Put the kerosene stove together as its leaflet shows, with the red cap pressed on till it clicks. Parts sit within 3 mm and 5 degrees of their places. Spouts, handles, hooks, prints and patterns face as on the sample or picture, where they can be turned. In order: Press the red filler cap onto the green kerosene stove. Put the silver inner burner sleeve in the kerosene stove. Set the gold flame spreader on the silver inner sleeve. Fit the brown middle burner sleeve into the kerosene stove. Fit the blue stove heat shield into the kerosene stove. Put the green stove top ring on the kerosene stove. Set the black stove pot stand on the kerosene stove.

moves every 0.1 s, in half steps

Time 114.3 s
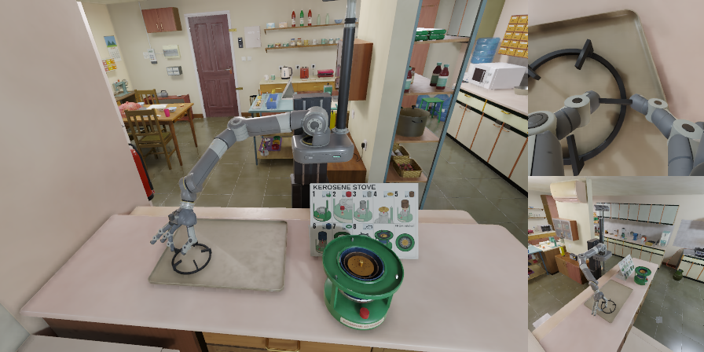C530 R393702451477580445408500538035t500468675i530613666m500527677r470613666e458615568

Ri500492505m500461483r500492505
Ri500492505r500492505
Ri500492505r500493504
R503498501i500492504r500492504
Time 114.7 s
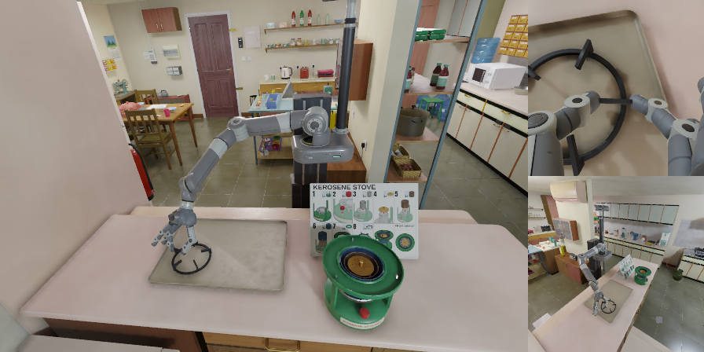C530 R393702451477580445408500538035t500469675i530604672m500527677r470604672e458615568

hold
Ri500496502r500494503
R500498500i500495502r500494503
hold
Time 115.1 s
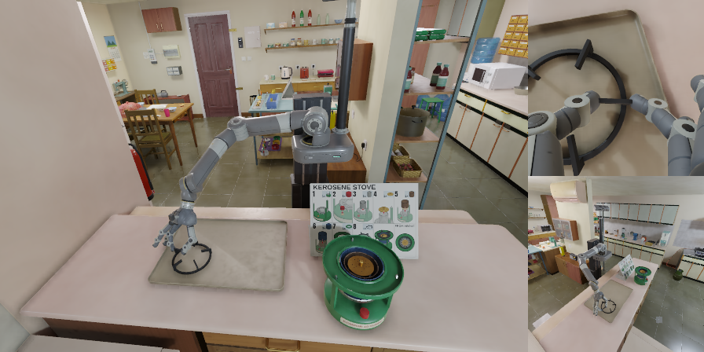C530 R393702451477580445408500538035t500468675i530597675m500527677r470597676e458614569

R500492500
R501484502e499496503
R501468502e500488507
R503450501e500476512
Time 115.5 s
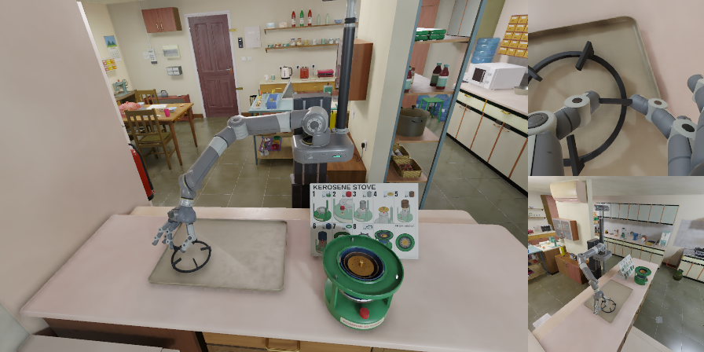C530 R393697451477580445408499538035t500468675i530595676m500527677r470595676e458613569

R512430497
R527416491499502498500
R550418483
R572436477501502497500
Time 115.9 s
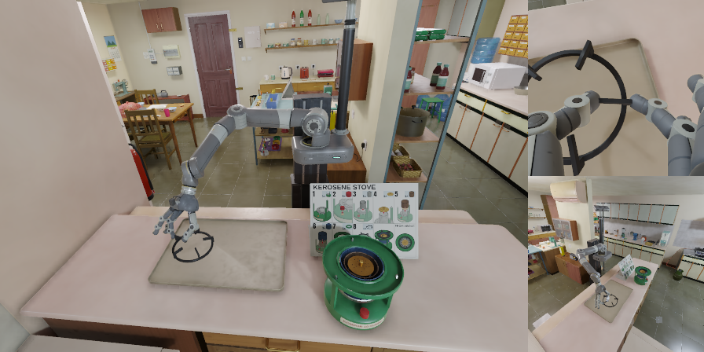C530 R401680448476580445408499539035t500468675i530595676m500527677r470595676e459600572

R586450473501504497500e506434499
R591458470499504498500e508440498
R593462469498504497500e509442488
R594468471e511444482
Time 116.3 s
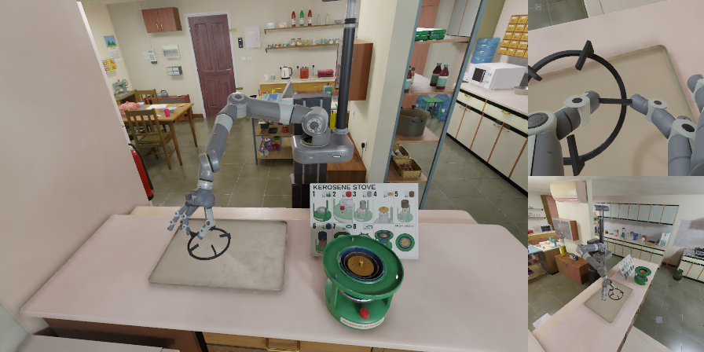C530 R421671441474580445410500543035t500468675i530595676m500527677r470595676e461585570

R596468470501502497500e510450478
R596468470501504497500e509458476
R596470470498504497500
R595470468498504497500
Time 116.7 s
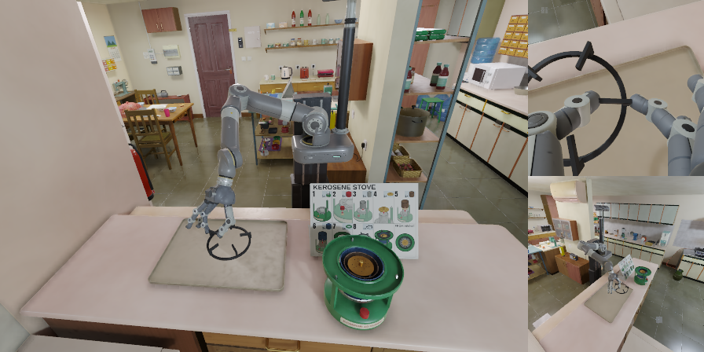C530 R443665435473580446411501545035t500468675i530595676m500527677r470595676e463574565

R595468468499506498500e513460463
R596468470e513466463
R596470470500504496500e515464457
R594468471500506496500e519462450
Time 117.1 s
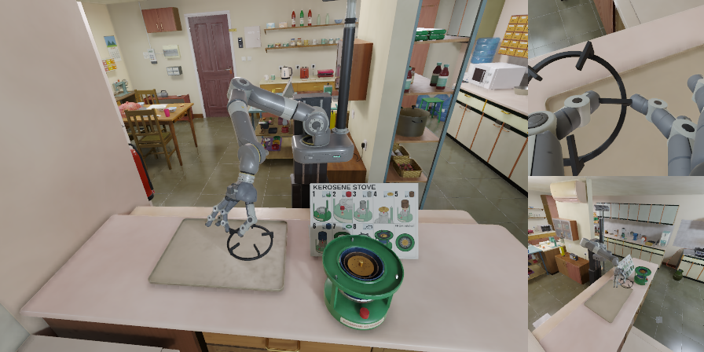C530 R464658428472580447413502549035t500468675i530595676m500527677r470595676e466565555

R596468470499504498500e521464449
R596470470499504498500e525464447
R595468468499504498500e529464442
R595468468499504498500e532464440
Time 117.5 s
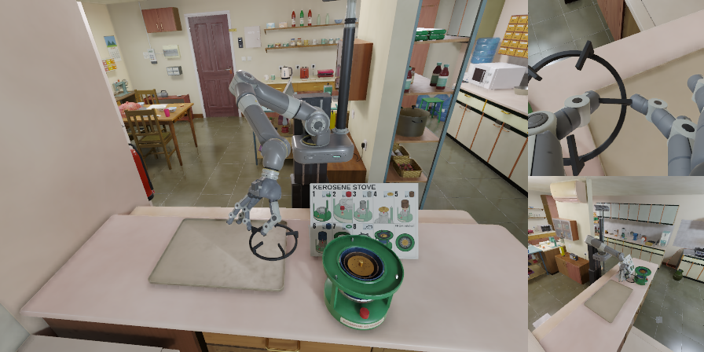C530 R485651421470580448415502552035t500468675i530595676m500527677r470595676e472556543

R596470470498504497500e536464442
R596470470500504496500e540466440
R594468471501504497500e543470438
R593468469499504498500e547472441
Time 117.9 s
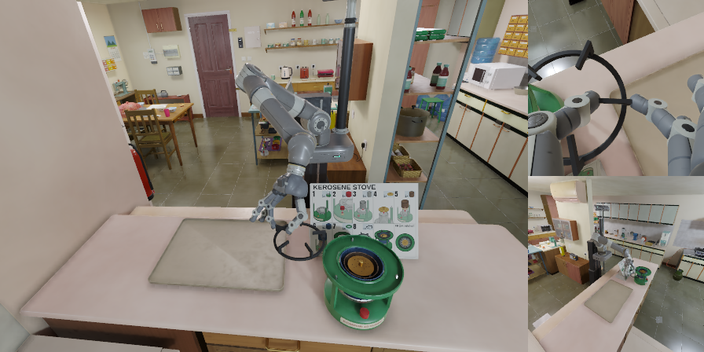C530 R506645414469580449417503555035t500468675i530595676m500527677r470595676e481548529

R596468470499504498500e551474441
R596468470499504498500e552476442
R595470468498504497500e555478443
R593472469e556484445
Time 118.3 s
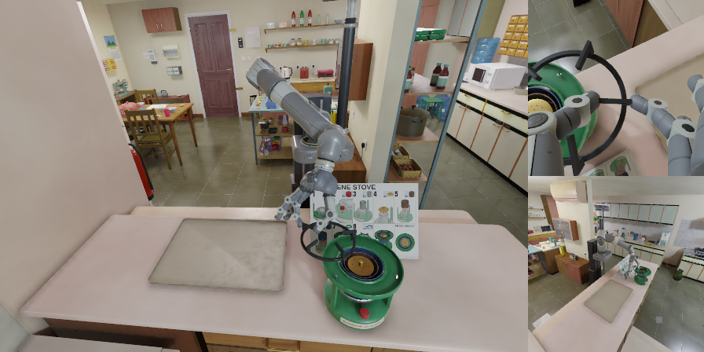C530 R528638407468580450419504558035t500468675i530595676m500527677r470595676e494542515

R596480470499502498500e557492442
R598492469497504499500e560500436
R586512473e551512436
R564534479
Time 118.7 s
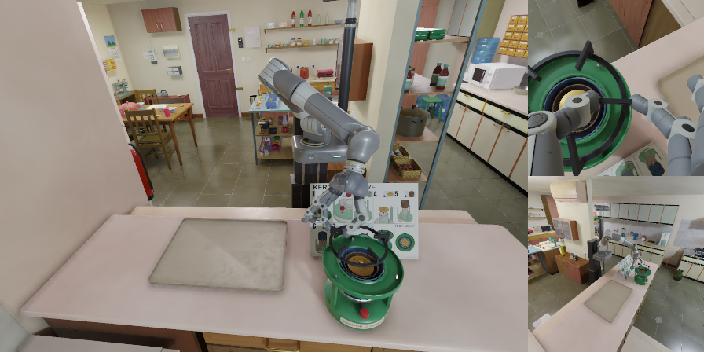C530 R548639401467580450420504560035t500468675i530595676m500527677r470595676e506542501

R537540488498500497500
R514532496
R504518502499500498500
R501506502
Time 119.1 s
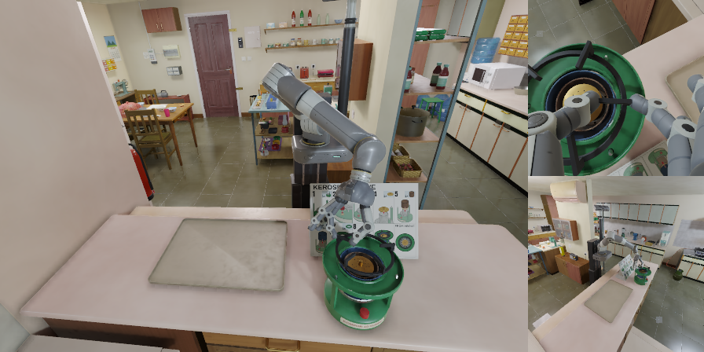C530 R551645400467580450420505560035t500468675i530595676m500527677r470595676e509546495

hold
hold
hold
R499512503499502503500
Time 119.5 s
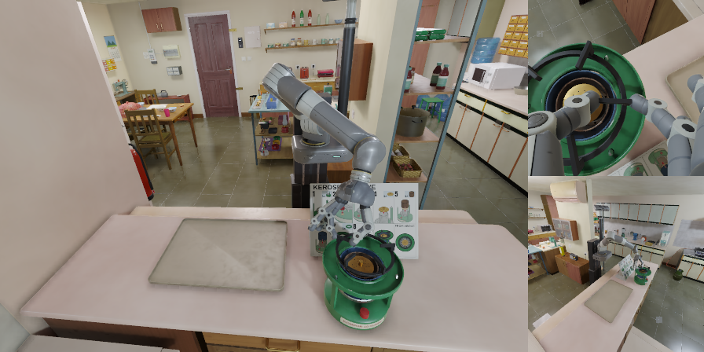C530 R551646400467580450421505561035t500468675i530595676m500527677r470595676e509546495

R497524502499502505500e508514482
R500530500498502504500
R498530501499500503500
R499524503
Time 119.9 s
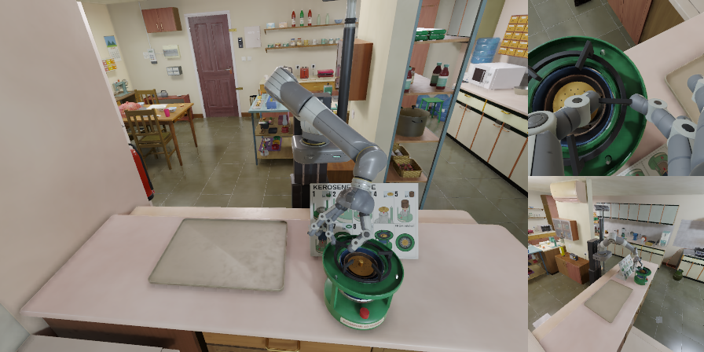C530 R551653400463579450421502561035t500468675i530595676m500527677r470595676e511549491

R500518500
R503514501
R500510500
R498504501
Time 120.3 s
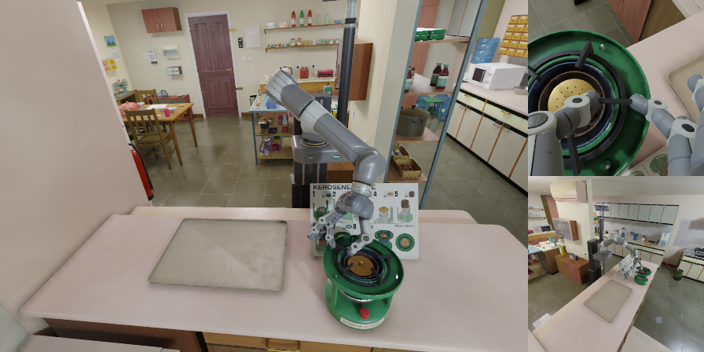C530 R551656400463579450421502561035t500468675i530595676m500527677r470595676e511551489

hold
hold
hold
R500502500t500520493m500471489
Rt500507498m500489497
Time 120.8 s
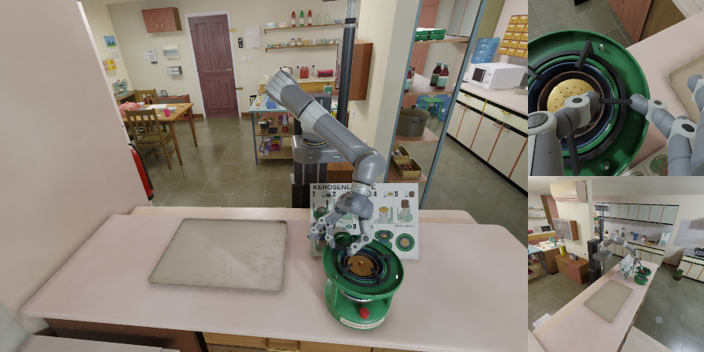C530 R551656400463579450421502561035t500468675i530595676m500527677r470595676e511551489

R501502502500502500500t500499500m500501500
Rt500498500m500502500
R500500500500500500500t500497500m500503500
R500496500t500496500m500503500
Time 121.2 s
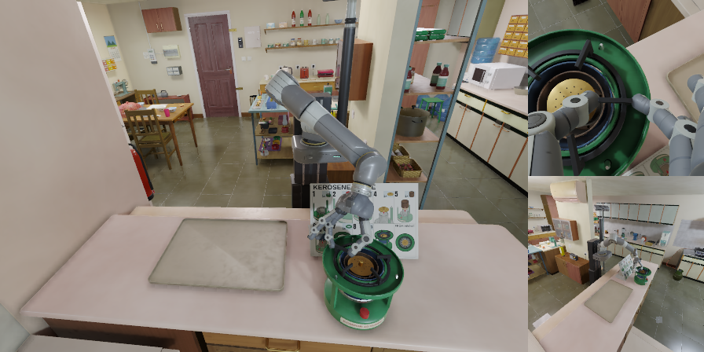C530 R551656400463579451421501562041t500466675i530595676m500530678r470595676e512551489

R500490500t500493500i500514493m500508500r500515492e494498506
R500482500t500495500i500520489m500506500r500519489e495496507
R500472500t500498500i500522486r500519489e498486513
R500458500i500516489r500516489e501478518
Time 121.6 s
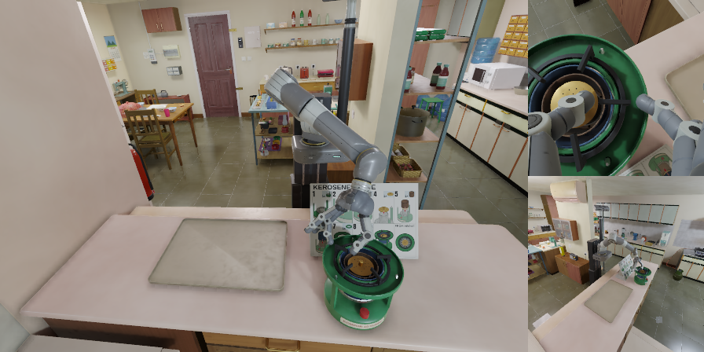C530 R551652400463579450421502561052t500461675i530612667m500537678r470612667e511549491

R500440500i500511491r500512491e502470527
R499424503i500507494e504462535
R501412506r500504496e505456541
R500408512i500505496e506454547
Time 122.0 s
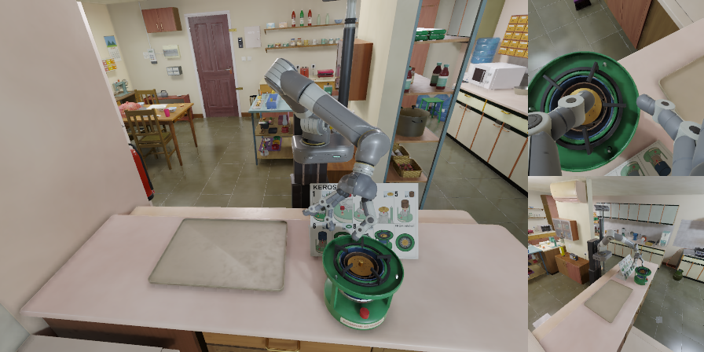C530 R551636400463579450421502561052t500461675i530620661m500537678r470623659e512541498

R500412523e508454553
R500418537r500501499e506454559
R501434541i500501499
R502452540
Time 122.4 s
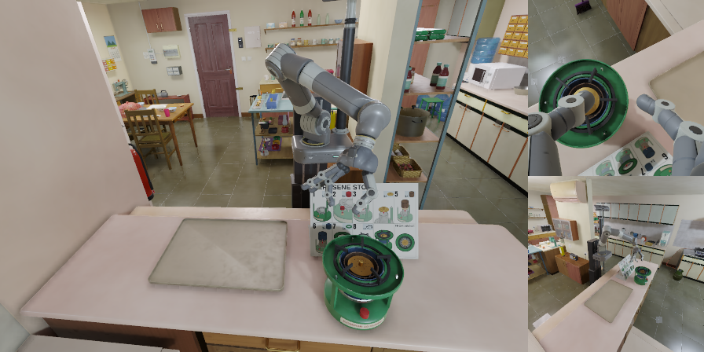C530 R551618408463578450421502561052t500461675i530625657m500537678r470624657e513531511

R501470530
R501484518
R500494507
R499500503
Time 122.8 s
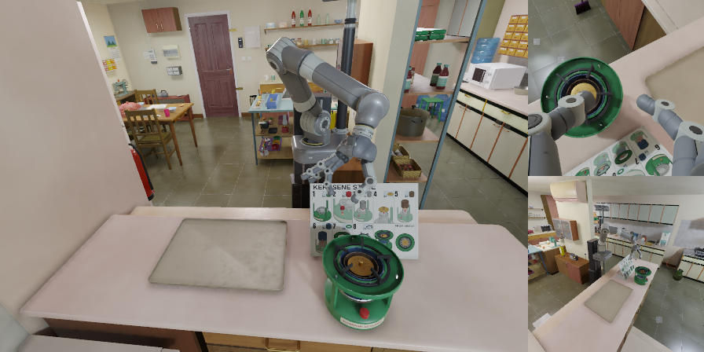C530 R551613412463578450421502561052t500461675i530625657m500537678r470624657e514527517

hold
hold
hold
hold
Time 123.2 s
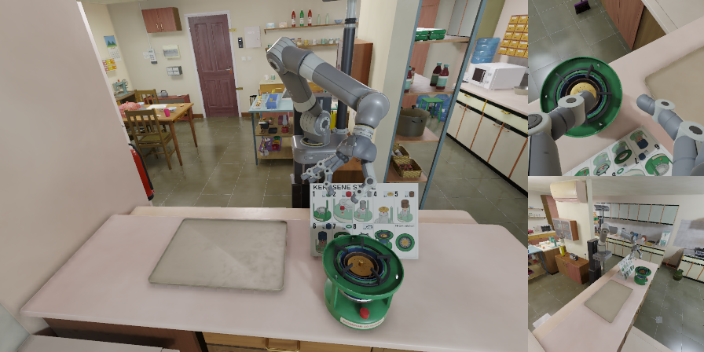C530 R551614413463579450421502561052t500461675i530625657m500537678r470624657e515527517

hold
hold
hold
hold
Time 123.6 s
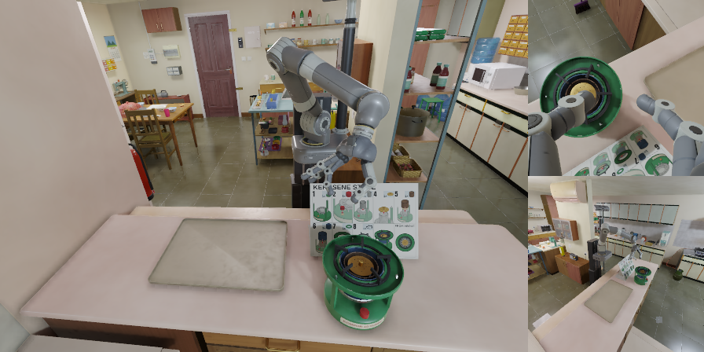C530 R551614412463579450421502561052t500461675i530625657m500537678r470624657e515527517

done
